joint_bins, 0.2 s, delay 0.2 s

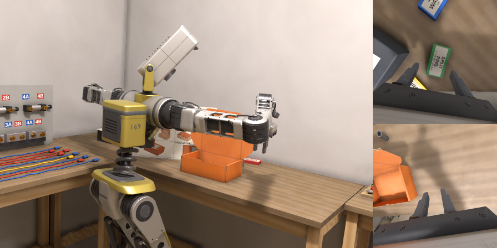R joints 88 80 -74 117 96 -90 23, 389 -329 171, 17 13 -98, 26 -96 -8, 30. L joints 77 91 -82 90 -94 75 -143, 383 564 70, 16 8 -98, 61 -79 3, 77. Torso joints 401. Base. Camera -927 -1347 538, 65 74 -17, 75 -65 7

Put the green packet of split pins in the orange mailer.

128 128 128 128 128 128 128 69 123 125 125 125 128 120 128 171 128 128 128 128
